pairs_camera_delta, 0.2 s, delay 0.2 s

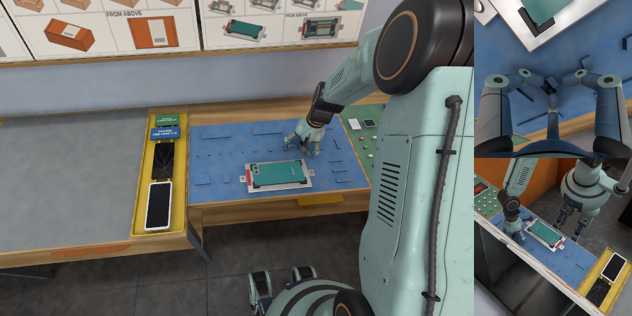R 231 -45 811, -5 46 89, -58 -74 35, 32, tips 0 -24 132, 20 12 132, -21 12 133. Base. Camera 1488, 0 -53 -85

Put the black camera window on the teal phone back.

position x=-1 y=-11 z=+7 rotation rx=+0.1 ry=+0.0 rz=+0.0 grip=+1 thumb thumb_x=+0 thumb_y=+0 thumb_z=+0 index index_x=+1 index_y=+0 index_z=+0 middle middle_x=+0 middle_y=+0 middle_z=+0
